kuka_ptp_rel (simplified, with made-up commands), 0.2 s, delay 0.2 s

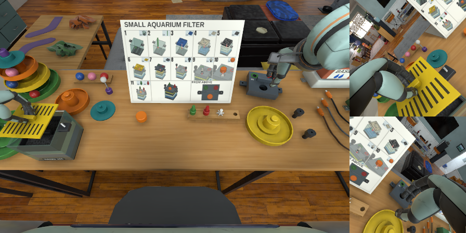R joints 90 89 -79 136 92 -92 115, 429 -266 231, 1 0 -100, 97 -26 1, 24, tips 12 21 104, 20 57 105, 5 58 105. L joints 65 129 -81 141 82 -35 51, 334 398 183, 1 -1 -100, -100 5 -1, 7, tips 13 -31 105, 21 -50 106, 5 -50 105. Torso joints 354. Base. Head 0 54. Camera 104 1 544, 54 0 -84, 0 -100 0

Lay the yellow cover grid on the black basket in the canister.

R: PTP_REL {A1 0.03, A2 0.06, A3 0.01, A4 0.12, A5 0.03, A6 -0.05, A7 0.08}
R: GRIP(24.5)
L: PTP_REL {A1 -0.66, A2 -0.70, A3 -0.79, A4 -0.02, A5 -3.13, A6 0.35, A7 2.27}
L: GRIP(0.0)
L: SET_index({index_x -0.7, index_y 1.1, index_z -0.8})
